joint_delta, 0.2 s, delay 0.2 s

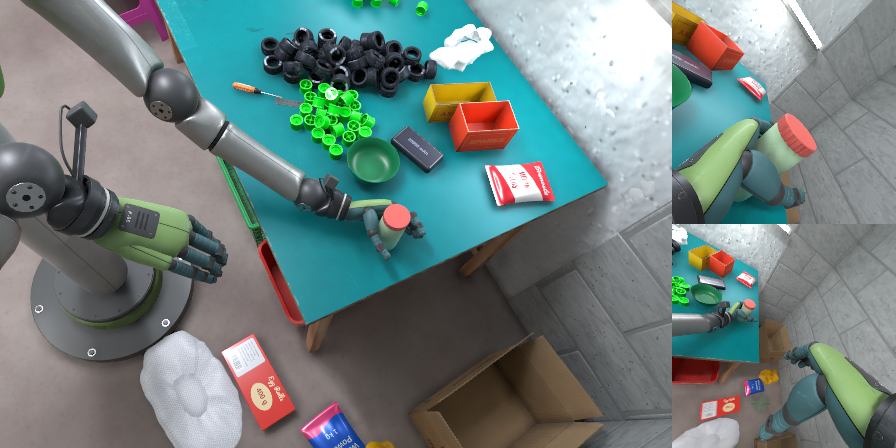R joints 70 23 -60 109 50 -91 45, 530 0 335, 0 0 -100, 90 44 0, 96, tips 15 -12 123, 21 106 124, 4 106 125, -13 107 122, -28 104 102. L joints 44 3 22 18 -10 24 82, 801 311 66, 90 -41 -11, -42 -91 0, 78, tips 15 0 124, 21 -93 125, 4 -94 125, -12 -94 122, -28 -94 107. Camera 782 -126 953, -12 41 -91, 86 49 10

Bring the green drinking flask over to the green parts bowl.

L500500500501500499500485t500493500i500511500m500509500r500509500l500514502
